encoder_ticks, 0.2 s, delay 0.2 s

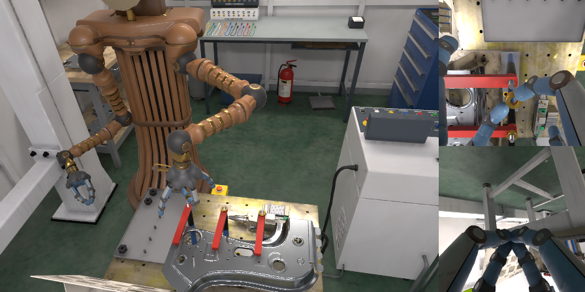R joints 12 -22 20 112 61 -79 -115, 466 -279 -6, 58 58 -58, -7 74 67, 6, tips 0 -14 178, 11 -2 179, 1 11 178, -10 -1 179. L joints 56 86 -87 97 87 -94 81, 702 347 324, -2 -2 -100, -76 -65 3, 20, tips 0 19 163, 115 0 177, 0 -20 162, -115 0 177. Torso joints 241. Base. Camera 1513 615 1233, -78 -12 -62, -12 99 -5
2187,1797,2276,3324,2745,1150,734,6,0,-14,178,11,-2,179,1,11,178,-10,-1,179,2683,3021,1059,3146,3041,981,2974,20,0,19,163,115,0,177,0,-20,162,-115,0,177,241,0,0,2048

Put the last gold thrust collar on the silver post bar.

2187,1797,2276,3324,2746,1150,734,0,0,-12,177,7,-2,177,1,8,176,-6,0,177,2657,2996,1068,3068,3099,956,2927,5,0,14,159,116,0,177,0,-14,158,-115,0,177,241,0,0,2048
